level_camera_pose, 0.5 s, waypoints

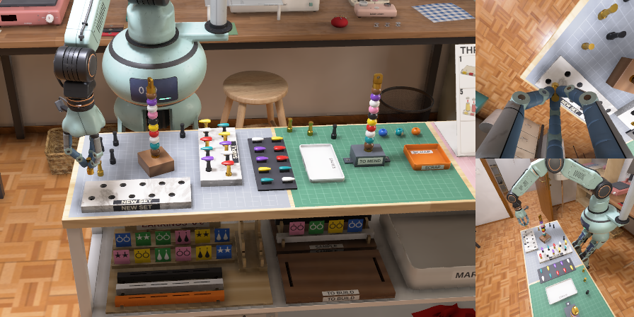R -343 854 1314, 0 100 2, 96 0 29, 3, tips 0 -9 146, 9 5 147, -8 5 146. Base. Camera 965, 1 54 84, 100 -1 0
R414713578500600502596500529003t500500500i500500500m500500500 B500500500

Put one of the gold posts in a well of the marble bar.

R414723572500600501596500529000t500511494i485491491m513492492 B499500500
